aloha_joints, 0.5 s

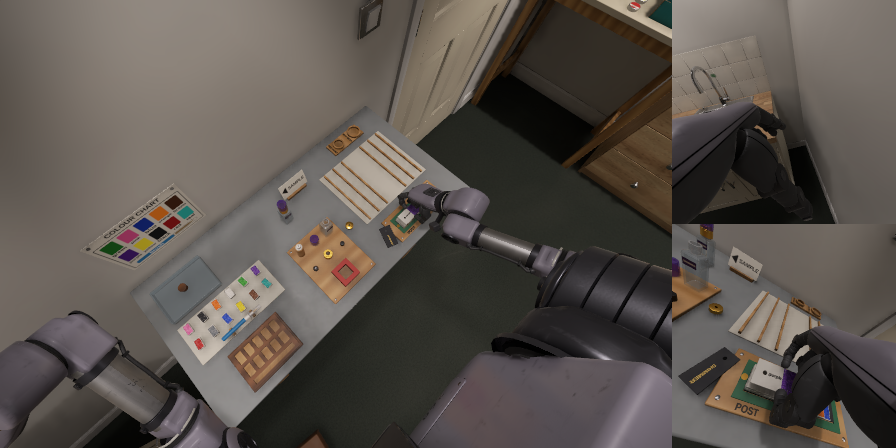R joints -35 38 100 22 -26 28, 297 -463 41, 3 10 -99, 99 -17 1, 18, tips 15 23 109, 23 68 110, 5 45 63, -12 43 56, -28 40 51. L joints 20 -1 105 -47 -100 85, 509 394 335, 40 14 -91, 12 -99 -10, 96, tips 15 12 123, 26 -105 124, 5 -106 125, -16 -106 122, -40 -102 103. Torso joints 730. Base. Camera 200 -40 887, 26 -26 -93, -71 -71 0
[0.346, -0.013, 1.827, -0.813, -1.747, 1.492, 1.00, 0.015, 0.012, 0.123, 0.026, -0.105, 0.124, 0.005, -0.106, 0.125, -0.016, -0.106, 0.122, -0.040, -0.102, 0.103, -0.611, 0.661, 1.748, 0.380, -0.457, 0.486, 0.19, 0.015, 0.023, 0.109, 0.023, 0.068, 0.110, 0.005, 0.045, 0.063, -0.012, 0.043, 0.056, -0.028, 0.040, 0.051, 0.730, 0.000, 0.000, 0.000]

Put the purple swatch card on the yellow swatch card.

[0.346, -0.013, 1.826, -0.813, -1.747, 1.492, 1.00, 0.015, 0.012, 0.123, 0.026, -0.105, 0.124, 0.005, -0.106, 0.125, -0.016, -0.106, 0.122, -0.040, -0.102, 0.103, -0.590, 0.650, 1.726, 0.426, -0.474, 0.451, 0.03, 0.017, 0.034, 0.105, 0.022, 0.057, 0.105, 0.005, 0.045, 0.063, -0.012, 0.043, 0.056, -0.027, 0.040, 0.051, 0.730, 0.000, 0.000, 0.000]
